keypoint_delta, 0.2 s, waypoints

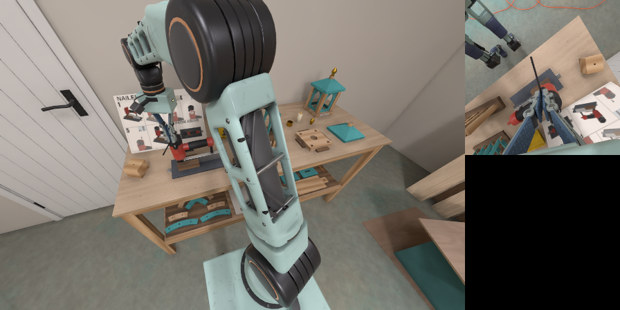R -237 387 464, 0 100 -1, -100 0 8, 3. Base. Camera 619, 0 72 69, 100 0 0

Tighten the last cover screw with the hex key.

R502500500494500509506500491 B500500500
